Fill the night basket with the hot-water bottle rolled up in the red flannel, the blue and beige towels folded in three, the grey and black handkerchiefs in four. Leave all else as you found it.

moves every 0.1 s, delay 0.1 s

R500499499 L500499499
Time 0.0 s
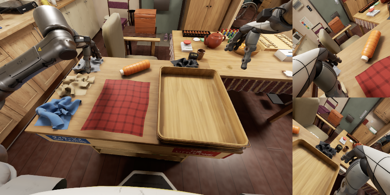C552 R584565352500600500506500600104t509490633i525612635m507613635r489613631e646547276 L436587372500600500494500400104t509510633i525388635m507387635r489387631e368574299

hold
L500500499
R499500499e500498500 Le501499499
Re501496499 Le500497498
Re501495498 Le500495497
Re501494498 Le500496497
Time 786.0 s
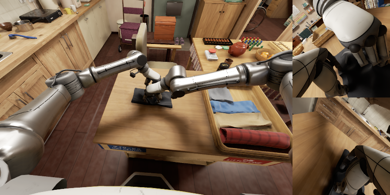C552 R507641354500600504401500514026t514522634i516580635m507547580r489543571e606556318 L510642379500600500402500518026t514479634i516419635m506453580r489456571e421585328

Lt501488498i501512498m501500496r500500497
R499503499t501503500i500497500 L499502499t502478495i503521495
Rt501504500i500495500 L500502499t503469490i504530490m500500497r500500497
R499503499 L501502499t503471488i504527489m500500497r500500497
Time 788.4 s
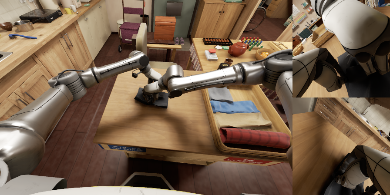C552 R504641355500600504401500514000t517539634i519553635m507547577r489543569e604557320 L512642379500600500402500518000t517457632i518442633m507452568r489454560e423585329

Rt505538481m500500497r500500497 Lt504468484
Rt505538482m500500497r500500497 Lt504468484
Rt505538481m500500497r500500497 Lt504468484
Rt505538481m500500497r500501497 Lt504468484
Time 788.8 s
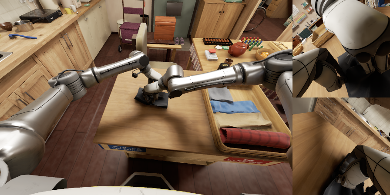C552 R504641355500600504401500514000t517539634i519554635m507547573r489543565e604557320 L512642379500600500402500518000t517457632i518442633m507452568r489454560e423585329

R500502498t505538481m500500497r500501497 Lt504468484
R500500498t505538481m500500497 L499500499t504468484
R500498499t505538481m500501497r500501498 L499498499t504468484
R501496499t505538481 L499495499500499500500t504468484
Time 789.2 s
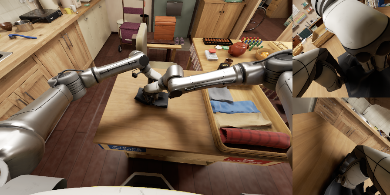C552 R504641354500600503401500514000t517539634i519554635m507548569r489544562e604557319 L512642378500600500402500518000t517457633i518442633m507452568r489454560e422585328

R501493498t505538481r500502499 L499492499t504468484
R500491498t505538481 L499490498t504468484
R500490498t505538481 L499489498500499500500t504468484i506530484
R501490499t505538481 L498490499t504468484
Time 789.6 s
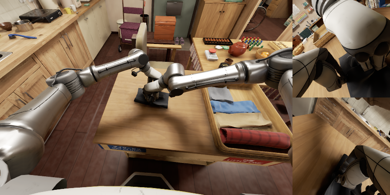C552 R504638354500600503401500514000t517539634i519554635m507548568r489546561e605555319 L512638378500600500401500516000t517457633i518442634m507452568r489454560e421584329

R501491499501500499500t505538481 L498490500500499500500t504467483i506530483
R501491498t505538481 L498491499t504466483
R501492498501499500500t505538481 L498492499t504466483i506530483
R501493498t505538481 L498493499500499500500t504466483
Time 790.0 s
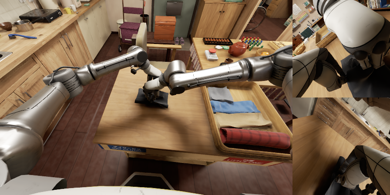C552 R505634354501600505401500513000t517539634i519554635m507548568r489546561e606552318 L511634378500600500401500515000t517457633i518442634m507452568r489454560e420582329

R501494499t505538481 L498494499t504466482i506531482
R501496499t505538481 L499495499t504466482
R500497498500499500500t505538481 L499497499t504466482
Rt505538481 Lt504466482
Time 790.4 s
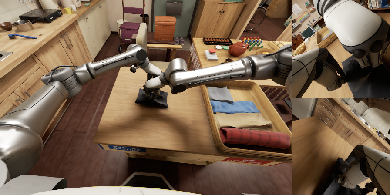C552 R505633354501600505401500513000t517539634i519554635m507548568r489546561e606551318 L511633378500600500401500514000t517457633i518442634m507452568r489454560e419581329

Rt505538481 Lt504466483
R500500499t505538481 Lt504466483
Rt505538481 Lt504466482
R500498499t505538481 L500497499t504466482
R500494498501500500500t505538481 L499493499t504466482
R500489498t505538481 L499489499500499500500t504466482
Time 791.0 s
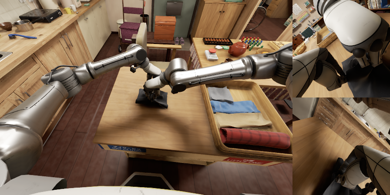C552 R506632354500600505401500512000t517539634i519554635m507548568r489546561e606550318 L511632378500600500401500514000t517457633i518442634m507452568r489454560e419581329

R501486499501499499500t505538481 L499486499500498500500t504466482
R501483499t505538481 L499482499500498500500t504466482
R501480498501499500500t505538481 L498479499500498500500t504466482
R501478498501499500500t505538481 L498477499500498500500t504466482
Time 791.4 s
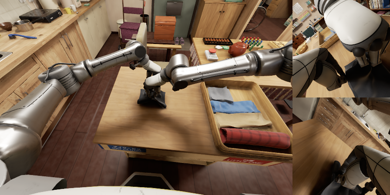C552 R506626354501600506401500511000t517539634i519554635m507548568r489546561e608545317 L510626378500600500401500512000t517457633i518442634m507452568r489454560e417577330

R501477499501498500500t505538481 L498476499500498500500t504466482
R501477499t505538481e499482499 L498476499500498500500t504466482
R501477498500499499500t505538481e498481499 L499476499500498500500t504466482
R500477498501499499500t505538481e500484498 L499477499t504466482
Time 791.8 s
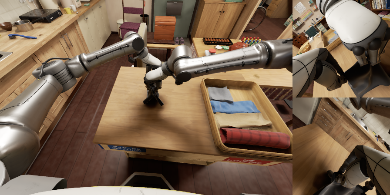C552 R507616354501600508400500509000t517539634i519554635m507548568r489546561e608537316 L509616378500600500400500509000t517457633i518442634m507452568r489454560e415573331

R500477498501498500500t505538481e500487498 L499477499500499500500t504466482
R501477499t505538481e499486498 L499477500500499500500t504466482
R501478499500499500500t505538481 L499478499500499500500t504466482
R500481498t505538481 L499480499500499499500t504466482
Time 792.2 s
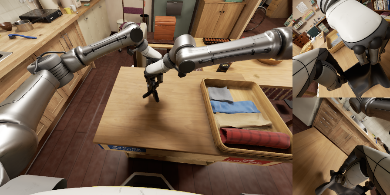C552 R507606354501600509400500507000t517539634i519554635m507548568r489546561e609530315 L509606379500600500400500507000t517457633i518442634m507452568r489454560e415567332

R500483498500499500500t505538481 L499483499500499500500t504466482
R500486498t505538481 L499488499t504466482e500491501
R500490499t505538481 L500490499t504466482
R500494499t505538481 L500493499t504466482
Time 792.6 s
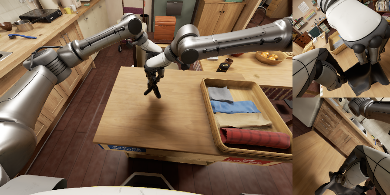C552 R507600353501600509400500506000t517539634i519554635m507548568r489546561e609527314 L509599379500600500400500506000t517457633i518442634m507452568r489454560e414563332

Rt505538481 Lt504466482
Rt505538481 Lt504466482
Rt505538481 Lt504466482
Rt505538481 Lt504466482
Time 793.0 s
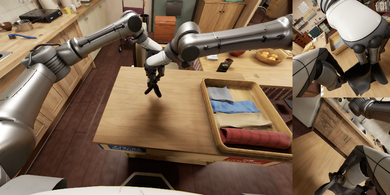C552 R507599353501600509400500506000t517539634i519554635m507548568r489546561e609527313 L509598379500600500400500506000t517457633i518442634m507452568r489454560e414563332

Rt505538481 Lt504466482
Rt505538481 Lt504466482
Rt505538481 Lt504466482
Rt505538481 Lt504466482
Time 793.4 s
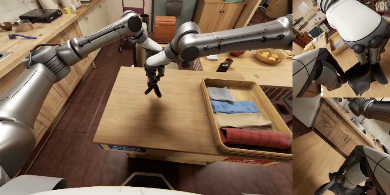C552 R507599353501600509400500506000t517539634i519554635m507548568r489546561e609527313 L509598379500600500400500506000t517457633i518442634m507452568r489454560e414563332

Rt505538481 Lt504466482
Rt505538481 Lt504466482
Rt505538481 Lt504466482
Rt505538481 Lt504466482
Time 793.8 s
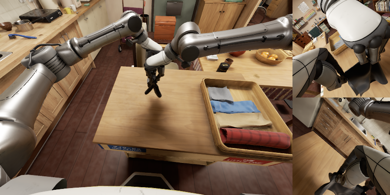C552 R507599353501600509400500506000t517539634i519554635m507548568r489546561e609527313 L509598379500600500400500506000t517457633i518442634m507452568r489454560e414563332

Rt505538481 Lt504466482
Rt505538481 Lt504466482
Rt505538481 Lt504466482
Rt505538481 Lt504466482
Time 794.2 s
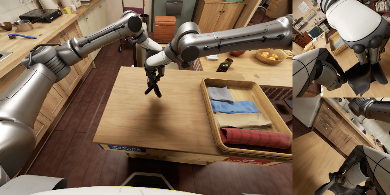C552 R507599353501600509400500506000t517539634i519554635m507548568r489546561e609527313 L509598379500600500400500506000t517457633i518442634m507452568r489454560e414563332

R501498499t505538481 L501498500t504466482
R504497501501500499500t505538481 L504497501501500499500t504466482
R508495503t505538481 L508495502t504466482
R511494504501499499500t505538481 L511493503501499499500t504466482
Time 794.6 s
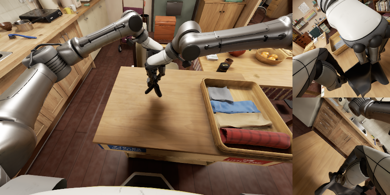C552 R509598354501600510400501506000t517539634i519554635m507548568r489546561e611526313 L511598380501600501400501506000t517457633i518442634m507452568r489454560e416563333

R513492505t505538481 L514492505501499499500t504466482
R516491506501500499500t505538481 L516491507502500498500t504466482
R517490507501500498500t505538481 L517490507t504466482
R518489507501500498500t505538481 L517489507502500498500t504466482
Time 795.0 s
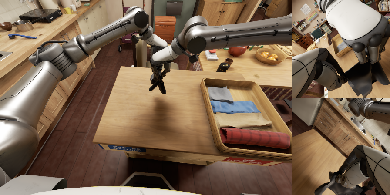C552 R516594358503599511400502505000t517539634i519554635m507548568r489546561e614525310 L517594383503600502400503506000t517457633i518442634m507452568r489454560e422561335

R517489507502500498500t505538481 L517489507503500498500t504466482
R516491507t505538481e505496495 L516491506t504466482
R514491506501500498500t505538481 L514491506502499499500t504466482
R512492504t505538481 L512492505502499498500t504466482
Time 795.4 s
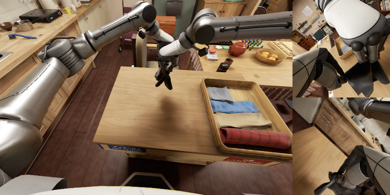C552 R523590361505599513400504505000t517539634i519554635m507548568r489546561e617523307 L524590387504600505400504505000t517457633i518442634m507452568r489454560e429559336

R509494503501500499500t505538481 L509494503t504466482
R506495503t505538481 L506495502501500499500t504466482
R503496502t505538481 L504496501t504466482
R501498500t505538481 L501498500501500500500t504466482
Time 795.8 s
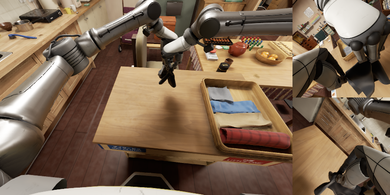C552 R526588363506599514400505506000t517539634i519554635m507548568r489546561e618523306 L528588388506600506400506505000t517457633i518442634m507452568r489454560e433558336

Rt505538481 Lt504466482
Rt505538481 Lt504466482
Rt505538481 Lt504466482
Rt505538481 Lt504466482
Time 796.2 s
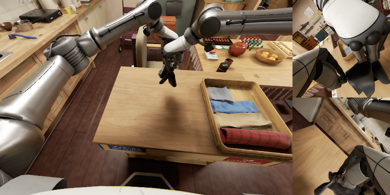C552 R527589363506599514400505506000t517539634i519554635m507548568r489546561e618523306 L528589388506600507400505505000t517457633i518442634m507452568r489454560e433558336

Rt505538481 Lt504466482
R498499498t505538481 L498499498t504466482
Rt505538481 Lt504466482
Rt505538481 Lt504466482
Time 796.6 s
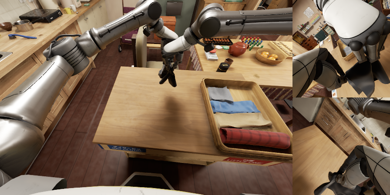C552 R526589363506599514400505505000t517539634i519554635m507548568r489546561e618523306 L528589388506600507400505505000t517457633i518442634m507452568r489454560e432558336

Rt505538481 Lt504466482
Rt505538481 L499499499t504466482
Rt505538481 Lt504466482
Rt505538481 Lt504466482
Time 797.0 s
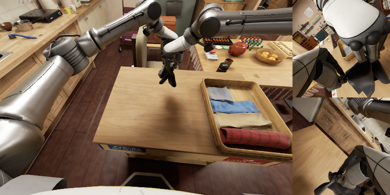C552 R526589363506599514400505505000t517539634i519554635m507548568r489546561e618523306 L528589388506600507400505505000t517457633i518442634m507452568r489454560e432558336

Rt505538481 Lt504466482 B500497500
Rt505538481 Lt504466482 B500491500
Rt505538481 Lt504466482 B500483500
Rt505538481 Lt504466482 B500476500
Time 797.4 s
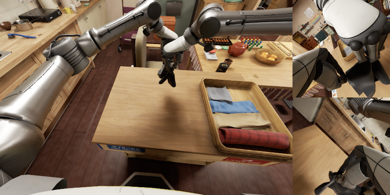C552 R527588363506599514400505506000t517539634i519554635m507548568r489546561e619523305 L528589388506600507400506505000t517457633i518442634m507452568r489454560e433558336

Rt505538481 Lt504466482 B500469500
Rt505538481 Lt504466482i506532482 B500463500
Rt505538481 Lt504466482 B500457500
Rt505538481 Lt504466483 B500451501
